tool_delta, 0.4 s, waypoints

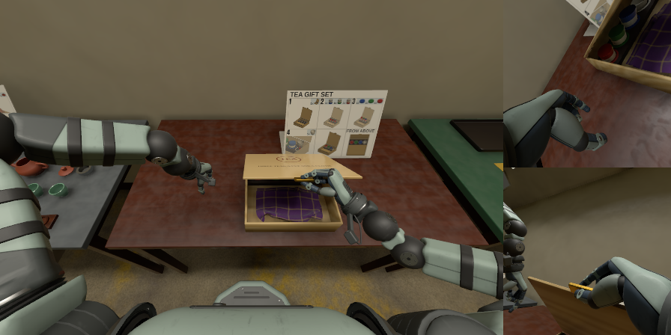R 142 418 276, -85 36 38, -5 -79 62, 0, tips 13 30 104, 14 45 104, 5 38 53, -8 35 47. L -155 541 334, -4 98 -22, -20 -22 -95, 30, tips 13 -10 104, 13 -69 105, 5 -36 62, -8 -34 55. Base. Head 0 53. Camera 1492, 0 80 60, 100 0 0

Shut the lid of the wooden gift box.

R482405517498494495501t500509497i502493497m500500500r500500500 L500499500500500499501t500500500i500500500m500500500r500500499 B500500500 E501500
